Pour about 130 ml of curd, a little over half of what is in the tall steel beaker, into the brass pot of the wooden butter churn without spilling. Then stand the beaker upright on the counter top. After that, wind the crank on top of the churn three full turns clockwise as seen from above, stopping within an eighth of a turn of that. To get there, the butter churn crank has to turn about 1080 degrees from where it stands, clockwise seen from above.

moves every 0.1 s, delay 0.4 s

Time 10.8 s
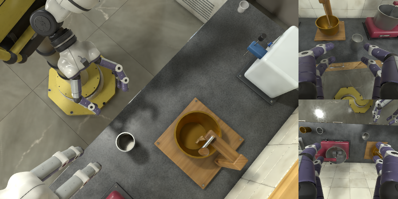C578 R442650223500600500564500577202t529383735i529616735m471616735r471384735e330602233 L458731302551559438425496434113t529571734i529432735m471432735r471568734e501624417

L500542476491502489500
L504530480493501492500e488540468
L505520487495501495500e504537486
L505511494498501497500e509525497
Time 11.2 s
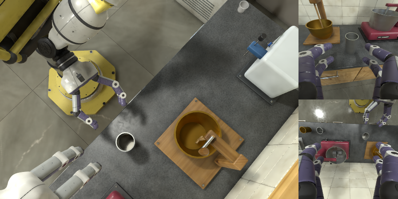C578 R442650223500600500564500577202t529383735i529616735m471616735r471384735e330602233 L455751289558540429423498436121t529574735i529427734m471427734r471573734e491640388

hold
L501500500
hold
hold
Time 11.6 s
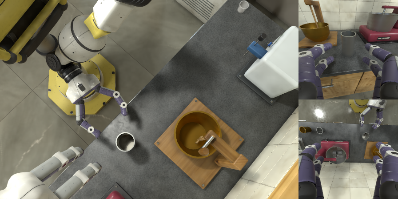C578 R442650223500600500564500577202t529383735i529616735m471616735r471384735e330602233 L456762282561526425422499437121t529574735i529427734m471427734r471573734e486657373

hold
L501500500
hold
L501501500
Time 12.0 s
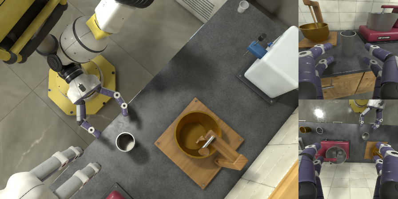C578 R442650223500600500564500577202t529383735i529616735m471616735r471384735e330602233 L457762282560526424422500438121t529574735i529427734m471427734r471573734e487659373

hold
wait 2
L505502494t500495500i500505500m500505500r500495500
L511504487
L516507480t500495500i500505500m500505500r500495500
